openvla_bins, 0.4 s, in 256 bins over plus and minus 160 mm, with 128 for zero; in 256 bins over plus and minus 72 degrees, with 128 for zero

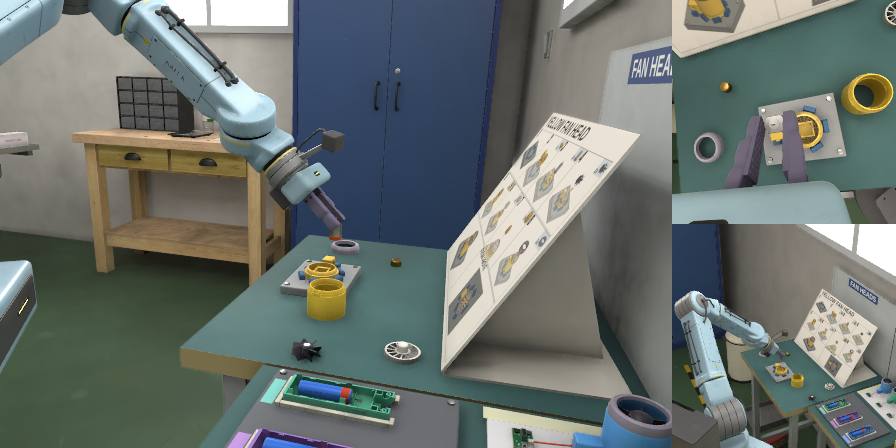R -6 -5 763, 66 75 2, -27 26 -93, 19. Base. Camera 298, 3 -96 -27

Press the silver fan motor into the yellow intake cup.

115 148 121 128 128 128 34 128 128 128
